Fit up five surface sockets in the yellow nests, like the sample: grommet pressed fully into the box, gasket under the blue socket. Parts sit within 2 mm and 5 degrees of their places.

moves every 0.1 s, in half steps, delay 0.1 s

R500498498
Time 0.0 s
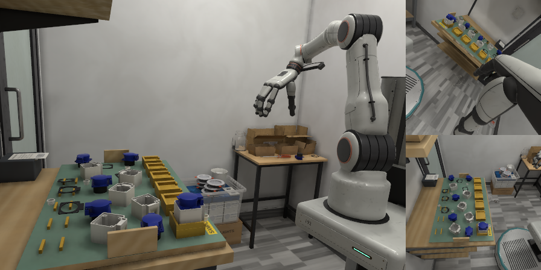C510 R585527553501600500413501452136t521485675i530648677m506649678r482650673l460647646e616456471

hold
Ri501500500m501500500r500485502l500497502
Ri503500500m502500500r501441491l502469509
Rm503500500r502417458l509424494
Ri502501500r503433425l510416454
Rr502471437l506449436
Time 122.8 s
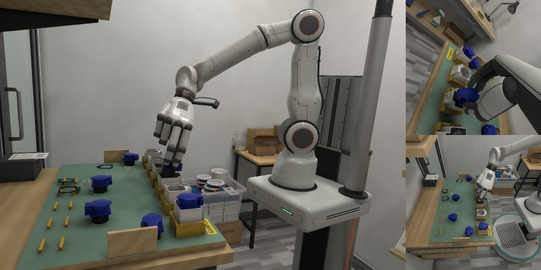C510 R481558459474596491507492401037t522538676i534597678m508597678r486560580l469559572e581451493

R492502496507500480500
R486502494509500476500
R486504494509500474500
R486504494509500474500
R486506496509500474500
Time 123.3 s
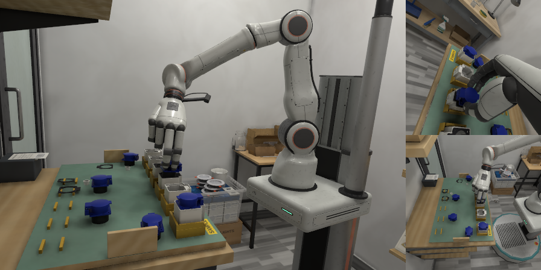C510 R480559459492600497506497400037t521538676i534596677m509596678r485561579l469559572e571452493

R486504496507500478500
R490502498
R498500498500500500500
R506502500496500508500
R508504502496500512500
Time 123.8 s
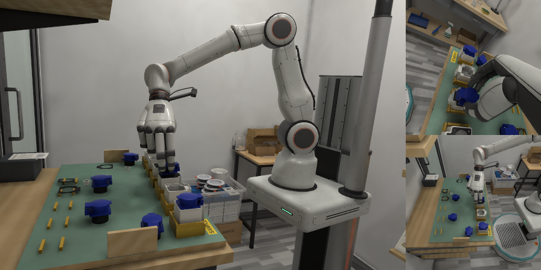C510 R478560458506600502506502400037t521538676i534596677m509596678r485561579l469559572e561455492

R506508504496500510500
R504508502496500508500
Rt502521495i498490498m499490497
hold
hold
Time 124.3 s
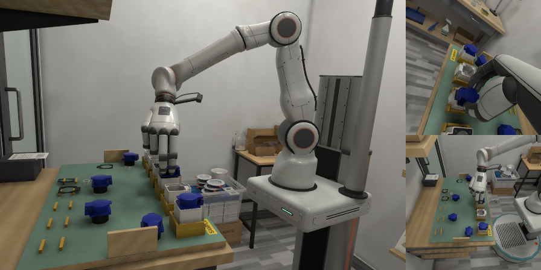C510 R478562458499600499506499400037t521538676i534597678m509597678r485561579l469559572e564454493

R502500500506504500500
R502500498510506500500
R502502496
R502504498502502500500
R502502498
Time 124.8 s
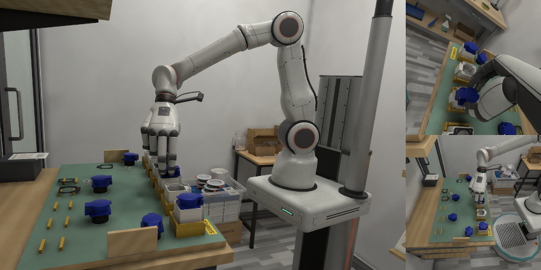C510 R478563458499600504503504400037t521538676i533597678m509597678r485561579l469559572e565454492

R500502496
R500504500494500502500
R502504504490500504500
R504506506
R504508504
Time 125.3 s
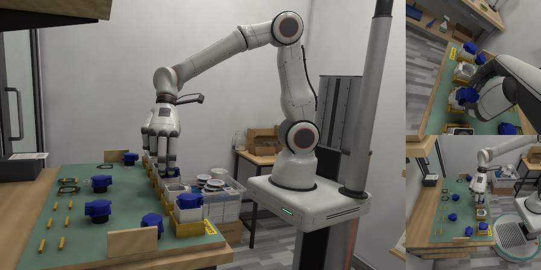C510 R478563458498600500503500400037t521538677i533596678m509596678r485561579l469559572e566454493

R502504502
R502502502500500500500t502516496i499492498m500493497
R502502502t501505499i500497499m500497499
Rt500499500i500501500m500501500
Rt500499500i500501500m500501500
Rt500499500i500502500m500502500
Rt500498500i500502500m500502500
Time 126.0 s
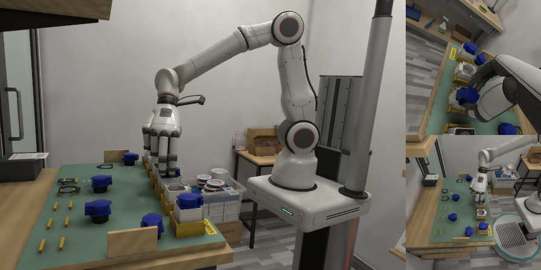C510 R479564458498600499503499400042t521536677i534599678m509598678r485561579l469559572e566454493

Rt500493500i500506500m500505500r500499502l500499502
Rt500491500i500507500m500508500
Rt500494500i500504500m500505500r500497508l501497507
Rr500498506l501499504
Rl501498507
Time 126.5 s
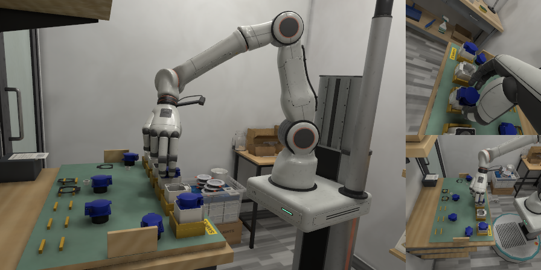C510 R479564458498600499503499400057t521527677i534605678m509606678r486558585l469557577e566454493

Rr500500503l501499506
Ri500501500r500500503
Rr500500503
Rr500500503l501500501
Rr500500503
R502494500500500502500r500500503
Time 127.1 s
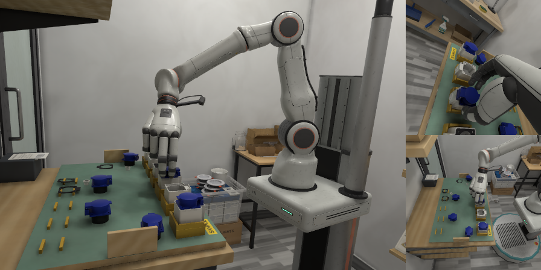C510 R479564458498600499503499400057t521527677i534606678m509606678r486558591l470556584e566454493

R502492498500502504500t500503500i500498500m500498500
Rt500505500i500496500m500496500
R502500498t500505500i500496500m500496500
Rt500505500i500496500m500496500
Rt500504500i500496500m500496500
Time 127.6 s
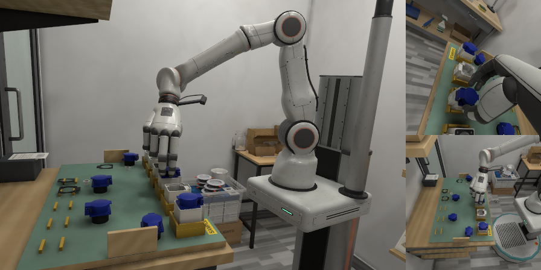C510 R479563458496600500502500400048t521532677i534602678m509601678r486558594l470556584e567453493

Rt500504500i500496500m500496500
Rt500504500i500496500m500496500
Rt500500499i500496500m500496500
Rt500501499i500501500m501500500
R502496502t501509498i499498499m500498499r500500499l500500499
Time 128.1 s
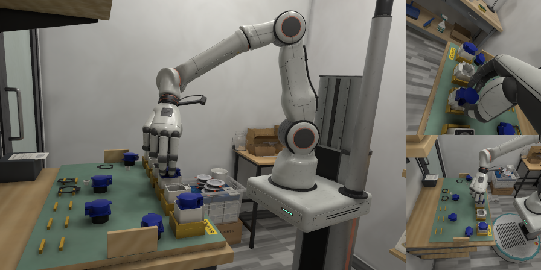C510 R479563458496600499502500400041t521534676i534597678m509596678r486558594l470556584e567453493

R502492502t502519497i499494499m500494498r500500496l501500496
R500492500t502523495i499489498m499490497
R500494500r500500496l501501496
Ri498487497m500488496r500500496l501501496
Rr500501496
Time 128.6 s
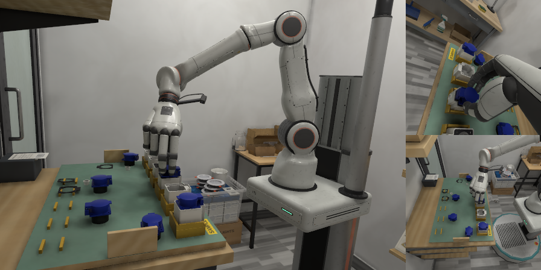C510 R479562458496600500502500400037t522538676i534597678m508596678r486557588l470556579e568453493

Rr500501496l500501497
Rt501521494r500501496l500501497
hold
R498500500506496492500i499488497r500501496l500501497
R494502498512492484500
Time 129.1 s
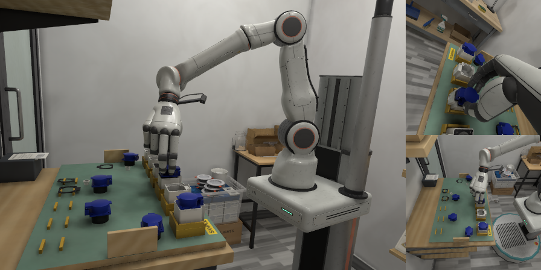C510 R479562458497600500502500400037t522538676i534597678m509596678r486558583l470558575e568453493

R494504498510492488500
R498504498r499502499l500501499
R502502500
R500502498498500500500
R502504500494500502500
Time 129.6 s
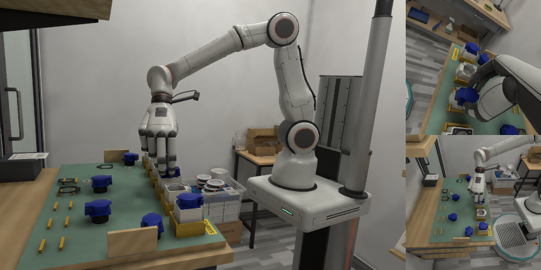C510 R478563457503600505507505400037t522538676i534596678m509595677r486560580l469559572e562455492

R502506506492500504500
R504506506494500504500
R502506504
R502504502
R502502502t500517496i499492498m500493498
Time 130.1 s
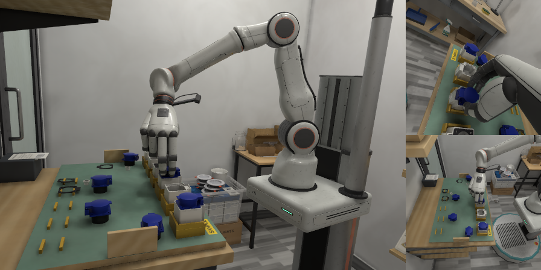C510 R478563458501600500506500400037t522537676i534596678m509595677r486560580l469559572e562455492

R502502502500500500500t500506499i499497499m500498499
R502502502t500499500i500501500m500501500
Rt500499500i500501500m500501500
Rt500498500i500502500m500501500
Rt500498500i500502500m500502500
Rt500494500i500505500m500506500r500499502l500499502
Rt500493500i500506500m500508500r500498506
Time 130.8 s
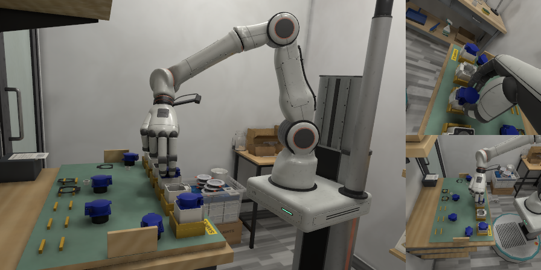C510 R478564458501600500506500400044t522534677i534600678m509599677r486560580l469559572e562455492

Rt500494500r500499505l501497507
Rr500498509l501499504
Ri499501500l501498507
Rr500499506l501499506
Rm500500501r500500503l501498504
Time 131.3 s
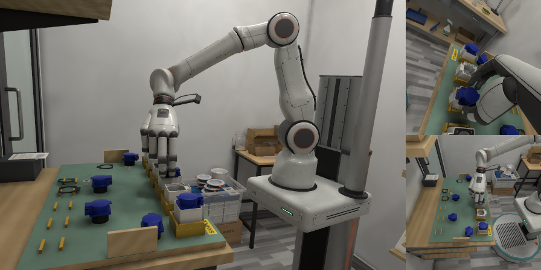C510 R478564458501600500506500400057t521527676i534605678m509606677r486557591l469556581e562455492

Rr500500502l501500502
hold
R502496500
R502480500
R502464500t500502500i500498500m500498500
R496464502t500505499m500497499r500500499
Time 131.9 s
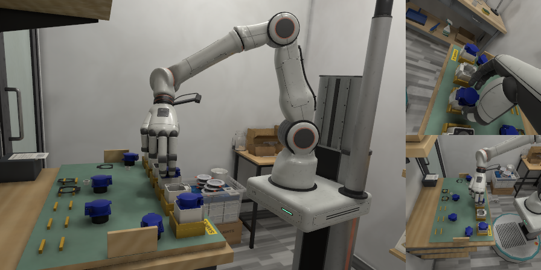C510 R478561458501600500506500400057t521527677i533605678m509606678r486557594l470556584e564454492

R482478503t500502500i500499500m500498500r500500501
R436498502t500505499i500498500m500497499r500500499
R390512503500502500500t500499500i501500500m500501500r500500501
R366526504500502502500m500501500
R364530504500502504500t500497501
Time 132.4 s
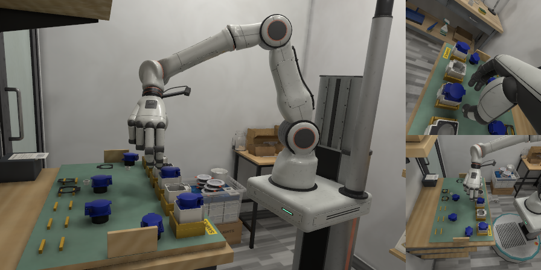C510 R465558458501600500506500400049t522532676i534603678m509602677r486557594l470556584e553458492

R366532504500504504500
R370530504i499500500
R394526503500502506500
R422518502
R460508501
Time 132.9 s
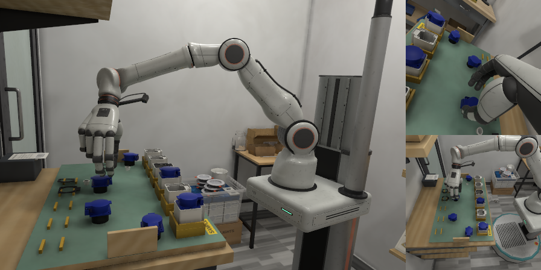C510 R429567459501600501504501400053t521529677i533604678m509604678r486557594l470556584e521481492

hold
hold
R502496500
R502502500
R500518500
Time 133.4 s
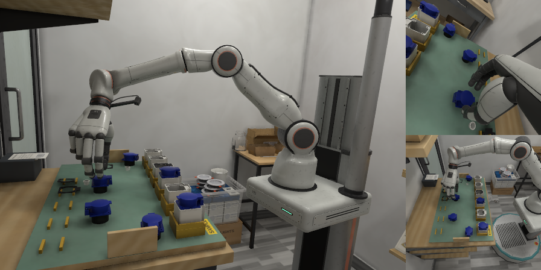C510 R425568459499600501504501400053t522529677i533604678m509604678r486557594l470556584e520481492

R500534500t500503500i500498500m500498500
R502530500t500506500i500496500m500496500
Rm500495500
R502498500t500505500i500496500m500496500
Rt500504500i500496500m500496500
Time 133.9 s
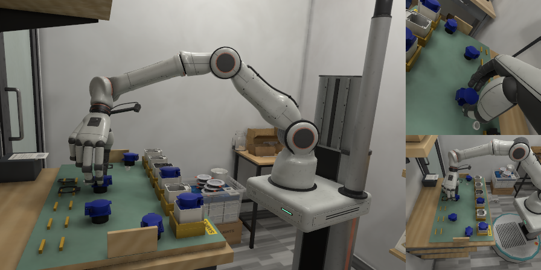C510 R425573459499600501504501400044t522534677i533600678m509599678r486557594l470556584e519483492

Rt500504500i500496500m500496500
Rt500499500i500501500m500495500
Rt500508498i500497499m500498499r500500498l500500499
Rt501517496i499493499m500495498r500500496l500500496
R504498500t501518496i499493499r500500496l501500496
